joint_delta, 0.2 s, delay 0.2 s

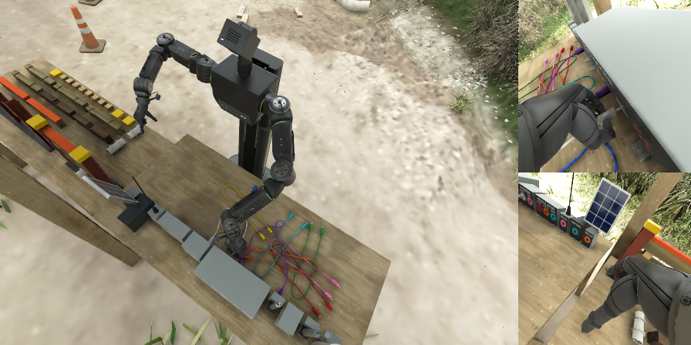R joints 99 104 -109 129 81 -44 26, 393 -349 172, -2 26 -97, 100 9 0, 61, tips 13 -11 103, 13 89 104, 5 37 63, -8 34 56, -18 32 50. L joints 79 41 -106 65 57 -68 135, 634 375 37, 29 -16 -94, -2 -99 16, 3, tips 15 -28 90, 15 -49 92, 5 -38 52, -8 -35 47, -18 -35 43. Torso joints 752. Base. Camera 849 537 1182, -48 -23 -85, -56 83 9

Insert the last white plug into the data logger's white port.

R500499499499501501500499t500500500i500500500m500500500r500499500l500500500 L498492502485502503494497t502478486i505521484m500500500r500500500l500500500 B500500500
